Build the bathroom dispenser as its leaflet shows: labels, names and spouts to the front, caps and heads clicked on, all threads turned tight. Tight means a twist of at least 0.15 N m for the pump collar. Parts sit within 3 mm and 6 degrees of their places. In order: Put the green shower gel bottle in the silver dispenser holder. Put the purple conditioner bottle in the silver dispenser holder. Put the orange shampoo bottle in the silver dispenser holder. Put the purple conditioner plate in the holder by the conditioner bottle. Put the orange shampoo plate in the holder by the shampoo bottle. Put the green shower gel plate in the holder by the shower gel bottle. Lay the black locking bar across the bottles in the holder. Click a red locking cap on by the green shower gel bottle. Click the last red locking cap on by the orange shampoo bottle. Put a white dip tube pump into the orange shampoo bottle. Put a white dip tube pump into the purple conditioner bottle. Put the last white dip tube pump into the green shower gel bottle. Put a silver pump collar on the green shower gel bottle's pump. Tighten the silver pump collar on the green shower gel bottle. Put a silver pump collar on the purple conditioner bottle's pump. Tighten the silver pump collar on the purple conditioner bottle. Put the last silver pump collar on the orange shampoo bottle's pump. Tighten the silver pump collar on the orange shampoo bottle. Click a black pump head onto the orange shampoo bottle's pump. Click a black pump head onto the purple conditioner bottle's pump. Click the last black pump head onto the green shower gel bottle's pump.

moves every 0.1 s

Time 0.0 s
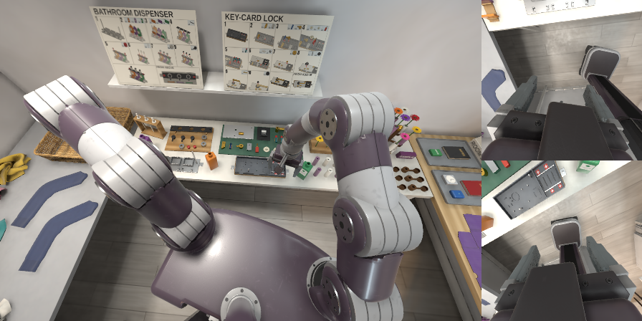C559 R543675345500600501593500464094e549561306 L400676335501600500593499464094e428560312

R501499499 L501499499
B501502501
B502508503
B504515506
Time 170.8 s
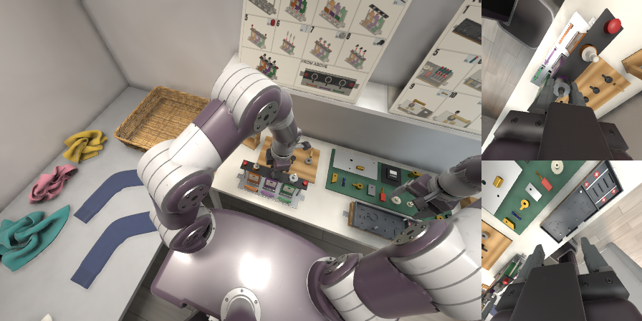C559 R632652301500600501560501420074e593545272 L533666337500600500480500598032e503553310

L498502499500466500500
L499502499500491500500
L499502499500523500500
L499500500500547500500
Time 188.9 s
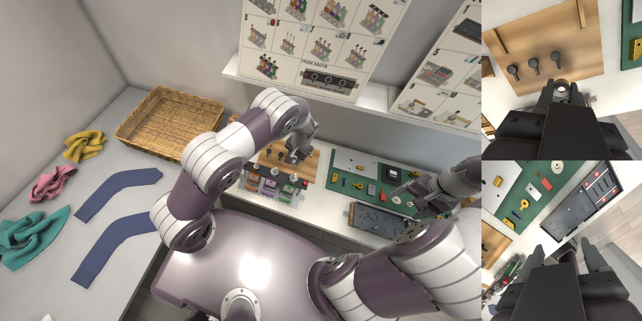C559 R632652301500600501560501420074e593544272 L556679359508599507570500428031e516572323

L454469483499494502500
L454468483499495502500
L454469483499495501500
L453469483499494501500
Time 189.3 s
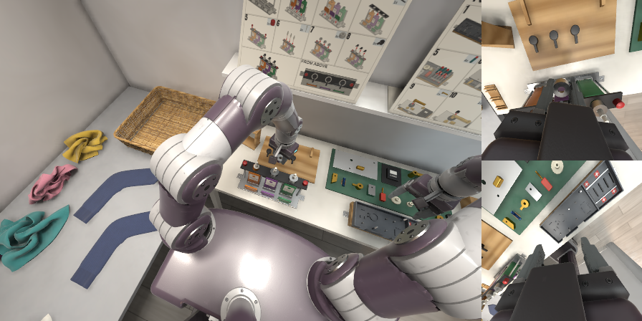C559 R632652301500600501560501420074e593544272 L538666352507600507575500434031e503556316

L454469483499494501500
L456472484499494501500
L460477486499495501500
L470488489499496501500
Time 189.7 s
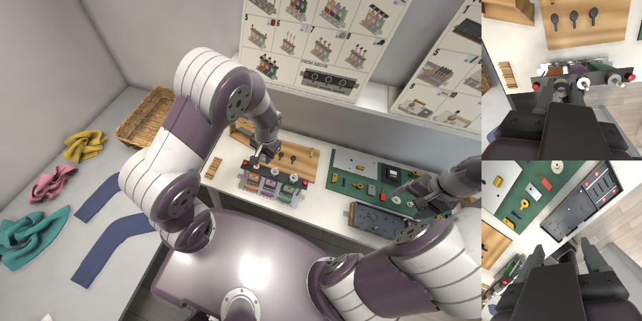C559 R632652301500600501560501420074e594544273 L520655346506600507580499440031e490545307

L481498493
L491502497
hold
hold
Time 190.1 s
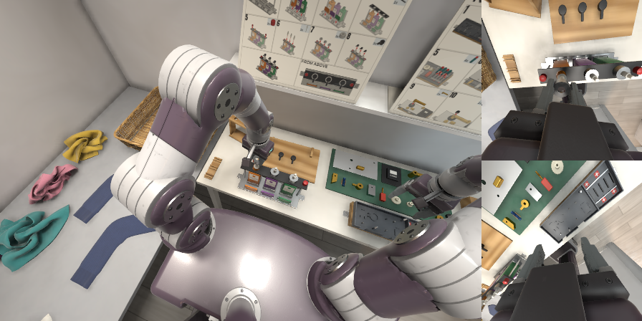C559 R632652301500600501560501420074e594544272 L516655344505600506581499442031e487544306

hold
hold
hold
hold
hold
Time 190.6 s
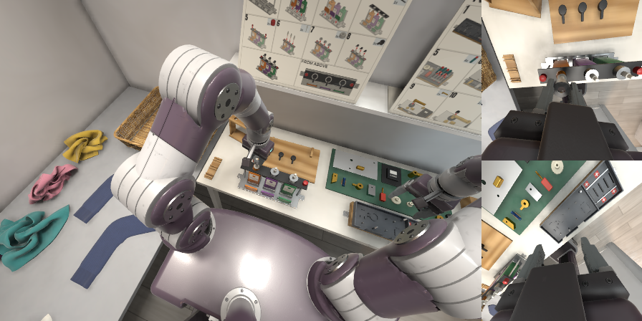C559 R632652301500600501560501420074e594544272 L516655344505600506581499442031e488544306

hold
L499506499
L500513498501500500500
L500516499
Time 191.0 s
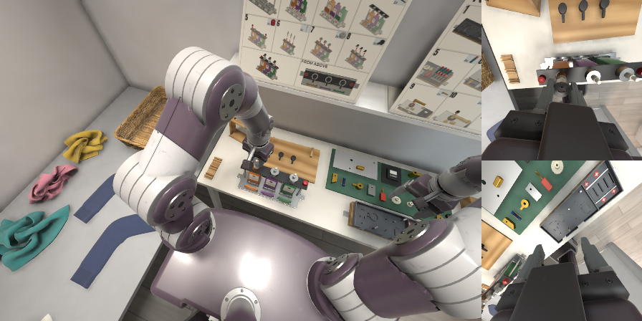C559 R632652301500600501560501420074e594544272 L516659344505600507581500442031e489545307

L499514499500497500500
L499511499500477500500
L499509499500456500500
L499505499500445499500
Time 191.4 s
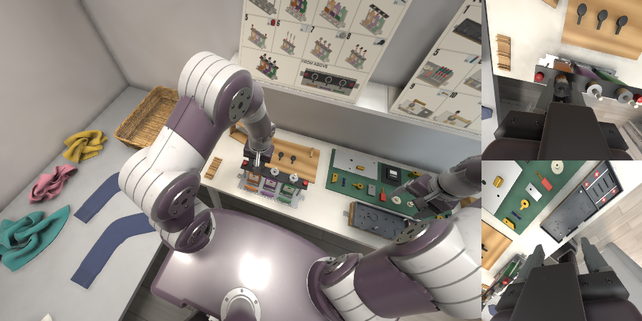C559 R632652301500600501560501420074e594544272 L516664344501600508598501479031e492548310

L498503499500443499500
L498502499500443500500
L499502500500443500500
L499502500501442500500
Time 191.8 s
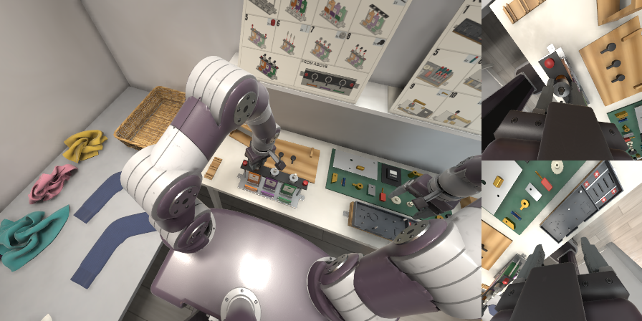C559 R632652301500600501560501420074e594544272 L516665344494600506582501558031e494550310

L498503499500443500500
L498503499500443500500
L498502500501442499500
L498501500501442500500
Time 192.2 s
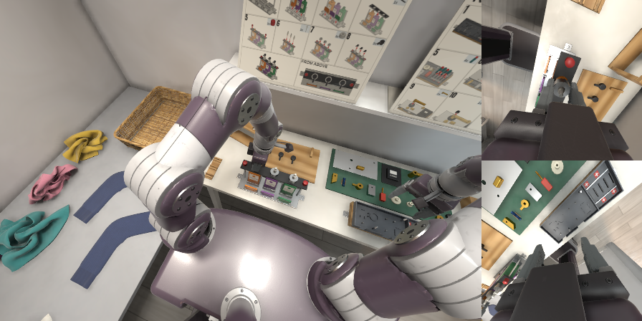C559 R632652301500600501560501420074e594544272 L515666344491600501512500599031e495552312

L498502499500443500500
L499501499500443500500
L499501499500447499500
L499501499500465500500
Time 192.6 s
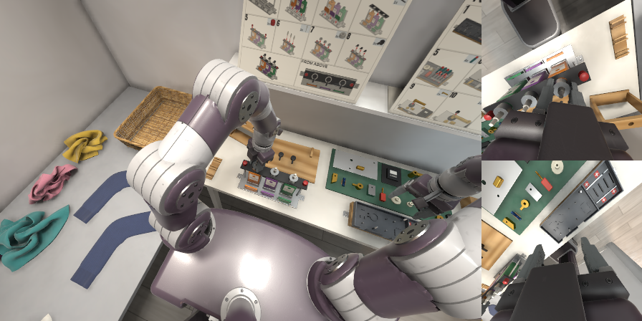C559 R632652301500600501560501420074e594544272 L515667344493600494439500579031e495554314

L499502499500490500500
L499502500501523500500
L499501500500548500500
L499501500500560500500
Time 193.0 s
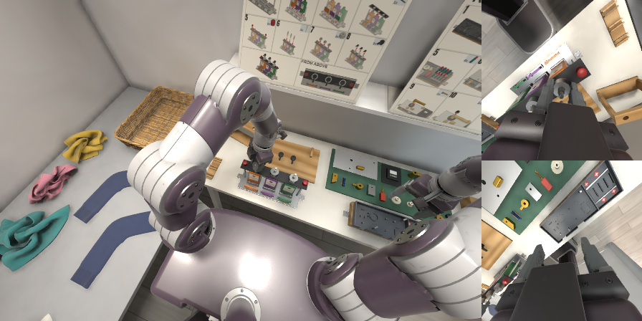C559 R632652301500600501560501420074e594544273 L515667344491600497474500597031e496554315

L499501500500562500500
L499501499500563499500
L499501499500563500500
L499501499500563500500
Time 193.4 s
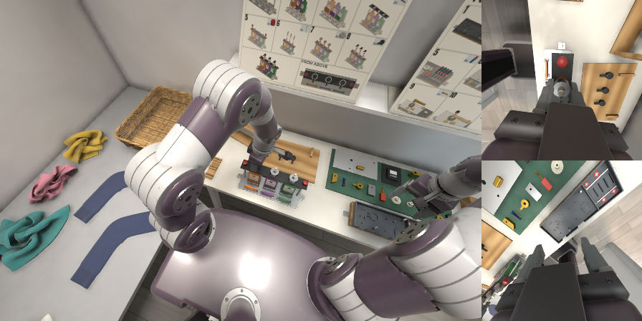C559 R632652301500600501560501420074e594544273 L515667344492600505559500581031e496552312

L499501499500563500500
L499501499500563500500
L499501499500563500500
L499501499500563501500e496498502
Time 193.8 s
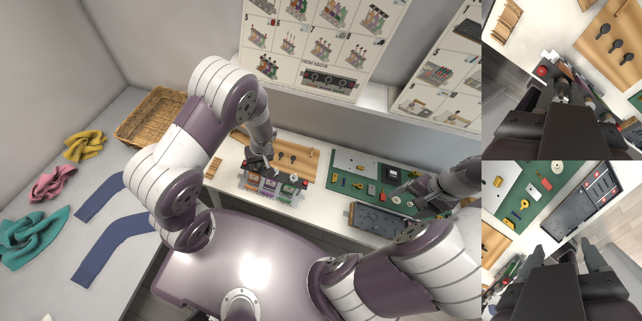C559 R632652301500600501560501420074e594544273 L516667344500600509600500506031e494551312

L499501499500563501500
L499501499500564501500
L499501499500563501500
L499501499500562501500
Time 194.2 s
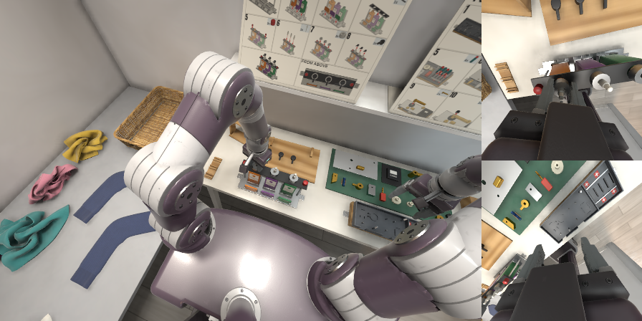C559 R632651301500600501560501420074e594544272 L516667344506600506567500426031e493550313

L498501499500563501500
Re500499500 L498501498500563500500e495506502
L498501498500563500500
L498501498500563500500
